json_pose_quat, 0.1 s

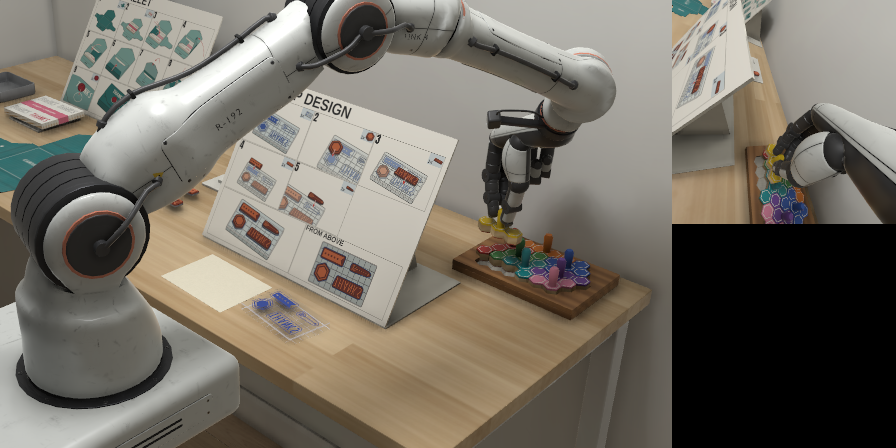R 788 -71 124, -3 3 -100, 59 81 1, 4, tips 22 53 177, 34 81 178, 9 77 178, -14 58 86, -31 56 78. Base. Camera -426 -792 802, 66 59 -46, 67 -74 2
{"arm": {"position": [0.788, -0.071, 0.124], "rotation": [0.017, -0.312, -0.950, -0.011], "gripper": 0.004, "thumb": [0.022, 0.053, 0.177], "index": [0.034, 0.081, 0.178], "middle": [0.009, 0.077, 0.178], "ring": [-0.014, 0.058, 0.086], "little": [-0.031, 0.056, 0.078]}, "base": [0.000, 0.000, 0.000]}

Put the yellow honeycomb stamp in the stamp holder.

{"arm": {"position": [0.786, -0.074, 0.096], "rotation": [0.018, -0.305, -0.952, -0.011], "gripper": 0.000, "thumb": [0.023, 0.058, 0.176], "index": [0.034, 0.078, 0.178], "ring": [-0.015, 0.058, 0.086], "little": [-0.030, 0.056, 0.078]}}
